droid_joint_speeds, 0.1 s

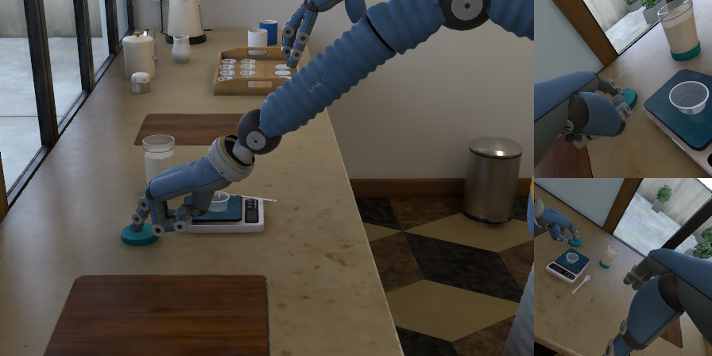R joints 152 45 34 125 -97 -49 73, 616 -281 304, 0 0 -100, 100 0 0, 154, tips 26 -17 196, 37 167 199, 7 168 200, -22 168 194. L joints 105 -6 10 57 -4 -4 -7, 948 87 17, 11 -3 -99, -96 27 -11, 0, tips 56 -124 151, 51 -180 192, 9 -64 103, -18 -60 95. Torso joints 340. Camera 804 1406 717, -2 -92 -39, -100 2 0

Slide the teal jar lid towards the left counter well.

[0.00, 0.01, 0.00, 0.00, 0.00, 0.00, -0.01, 0.00, 0.000, 0.000, 0.000, 0.000, 0.000, 0.000, 0.000, 0.000, 0.000, 0.000, 0.000, 0.000, 0.19, 0.19, 0.06, 0.48, -0.07, 0.26, -0.09, 1.00, 0.000, 0.000, 0.000, -0.002, 0.015, 0.009, 0.000, 0.000, 0.000, 0.000, 0.000, 0.000, 0.000]
